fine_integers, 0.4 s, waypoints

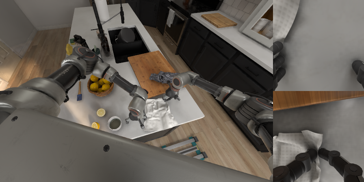R 548 -114 31, -6 10 -99, 50 -86 -12, 0, tips 0 -11 146, 23 95 135, 0 7 148, -23 99 133. L 340 83 19, 3 4 -100, -59 80 1, 106, tips 0 63 145, 23 -61 147, 0 -61 147, -23 -61 147. Base. Head 15 56. Camera 118 19 722, 54 14 -83, 26 -97 0
54804,-11416,3086,-29225,-7946,457,0,0,-1087,14596,2303,9487,13531,0,665,14809,-2303,9877,13267,33959,8267,1872,-9678,29450,387,10565,0,6274,14475,2303,-6128,14651,0,-6061,14666,-2303,-6070,14679,0,0,0,2605,9786

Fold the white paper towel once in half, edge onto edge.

54829,-11391,3117,-29240,-7950,456,24,0,-618,14418,2303,9515,13486,0,-78,14503,-2303,9860,13295,34051,8309,2375,-9689,29428,651,10543,0,6241,14474,2303,-5909,14725,0,-6123,14658,-2303,-6086,14670,5,-5,0,2613,9783
